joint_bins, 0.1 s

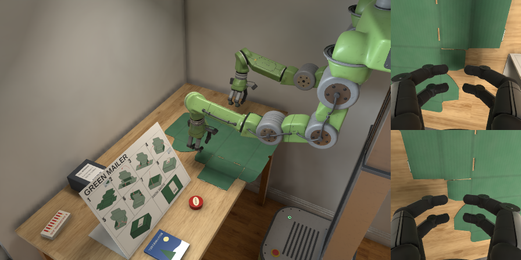R joints 3 -3 65 38 146 123 47, 547 -185 97, 0 16 -99, 4 99 16, 23, tips 18 -20 131, 18 20 130, -18 20 130, -18 -20 130. L joints 3 3 57 40 145 126 42, 560 180 97, -1 -16 -99, 4 99 -16, 24, tips 18 20 130, 18 -20 131, -18 -20 131, -18 20 131. Torso joints 743. Base. Camera 46 1112 1042, 39 -67 -63, -87 -49 -1

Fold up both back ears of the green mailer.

128 128 128 128 128 128 128 48 128 128 128 128 128 128 128 128 128 128 128 128 128 128 129 127 128 128 128 50 128 128 128 128 128 128 128 128 128 128 128 128 124 128 128 128
